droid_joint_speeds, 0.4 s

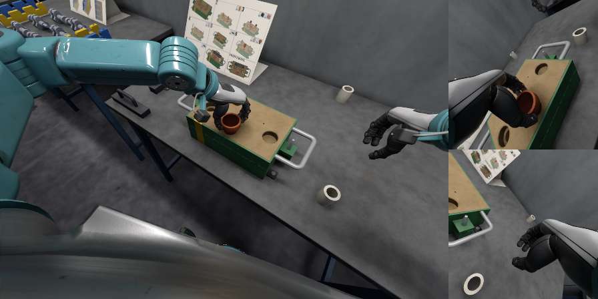R joints 110 63 -104 135 57 -74 78, 440 -230 196, 0 0 -100, 100 0 0, 24, tips 15 27 124, 24 67 125, 6 66 125. L joints 90 48 -90 122 61 -57 38, 457 107 150, 3 0 -100, -73 68 -2, 51, tips 15 -14 124, 24 -79 125, 6 -80 125. Torso joints 333. Base. Camera 126 21 526, 52 17 -84, 30 -95 0

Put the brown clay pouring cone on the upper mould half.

[0.00, 0.00, 0.00, 0.00, 0.00, 0.00, 0.00, 0.75, 0.000, 0.000, 0.000, 0.000, 0.000, 0.000, 0.000, 0.000, 0.000, 0.00, 0.00, 0.00, 0.00, 0.00, 0.00, 0.00, 0.41, -0.002, 0.037, 0.003, 0.003, -0.025, 0.002, 0.000, -0.022, 0.003, 0.000, 0.000, 0.000, 0.000]
